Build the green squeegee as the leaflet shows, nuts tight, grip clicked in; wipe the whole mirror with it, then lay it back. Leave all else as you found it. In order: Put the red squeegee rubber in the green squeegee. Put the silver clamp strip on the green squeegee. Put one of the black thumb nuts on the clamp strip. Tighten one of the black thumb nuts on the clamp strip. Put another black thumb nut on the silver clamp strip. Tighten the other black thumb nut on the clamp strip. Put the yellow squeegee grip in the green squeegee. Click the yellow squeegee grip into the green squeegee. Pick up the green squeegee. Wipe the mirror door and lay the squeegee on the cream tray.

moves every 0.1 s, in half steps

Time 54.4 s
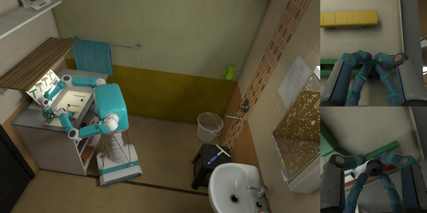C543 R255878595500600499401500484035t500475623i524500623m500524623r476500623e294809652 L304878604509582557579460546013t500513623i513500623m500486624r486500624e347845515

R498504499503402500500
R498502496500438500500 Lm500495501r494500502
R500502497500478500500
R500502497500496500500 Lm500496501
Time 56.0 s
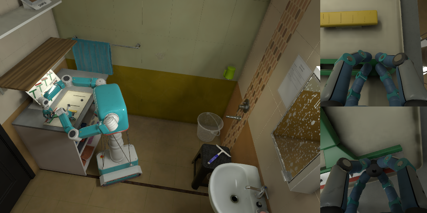C543 R255878596500600500402500479019t500485622i517500623m500518623r484500622e294809652 L304878604509582557579460546013t500513623i513500623m500487623r487500623e347845515

R498502496500608500500
R498502499500608500500
R498502499500610500500
R498502499500610500500
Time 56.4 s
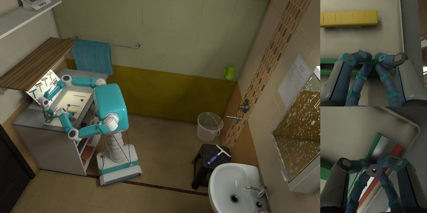C543 R255878596500600500417500556019t500485622i517500623m500518623r484500622e295807651 L304878604508582557579460546012t500513623i513500623m500487623r487500623e347845515

R498502496500610500500e502488514
R498502496500610500500
R500502497500608500500t500518489i475499484m500475484r524499485
R500502497500608500500t500515492i480499488m500479488r519499489
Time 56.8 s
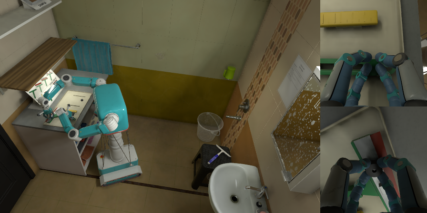C543 R255879595500600499484501599020t500485622i517500623m500518623r484500622e295805650 L304878604509582557579460546012t500513623i513500623m500487623r487500623e347845515

R500502497500608500500
R500502497500610500500i479499488r519499489
R500502497500610500500i479499488r519499489 Lr495500502
R500502497500608500500
